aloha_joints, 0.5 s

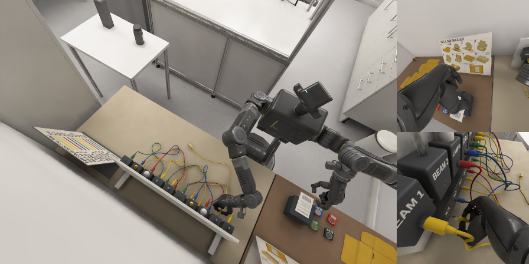R joints 111 5 -112 60 -108 88 -20, 698 -99 42, 51 11 -85, -4 -99 -16, 1, tips 17 35 106, 19 57 108, 7 45 62, -10 43 56, -22 41 51. L joints 147 44 -92 108 -88 100 -79, 471 178 321, 16 -23 -96, -82 -58 0, 12, tips 17 -28 107, 17 -66 108, 6 -43 74, -10 -40 66, -21 -39 59. Torso joints 173. Base. Camera 848 -255 1105, -42 -16 -89, -51 85 9
[2.562, 0.766, -1.605, 1.887, -1.538, 1.747, -1.378, 0.12, 0.017, -0.028, 0.107, 0.017, -0.066, 0.108, 0.006, -0.043, 0.074, -0.010, -0.040, 0.066, -0.021, -0.039, 0.059, 1.942, 0.091, -1.963, 1.051, -1.876, 1.543, -0.343, 0.01, 0.017, 0.035, 0.106, 0.019, 0.057, 0.108, 0.007, 0.045, 0.062, -0.010, 0.043, 0.056, -0.022, 0.041, 0.051, 0.173, 0.000, 0.000, 0.000]

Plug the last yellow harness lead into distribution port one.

[2.562, 0.766, -1.606, 1.887, -1.538, 1.747, -1.379, 0.13, 0.017, -0.028, 0.107, 0.017, -0.066, 0.108, 0.006, -0.044, 0.073, -0.010, -0.040, 0.065, -0.021, -0.039, 0.059, 1.933, 0.079, -1.960, 1.006, -1.868, 1.544, -0.362, 0.00, 0.020, 0.053, 0.094, 0.022, 0.038, 0.095, 0.007, 0.045, 0.062, -0.010, 0.042, 0.056, -0.021, 0.041, 0.051, 0.173, 0.000, 0.000, 0.000]
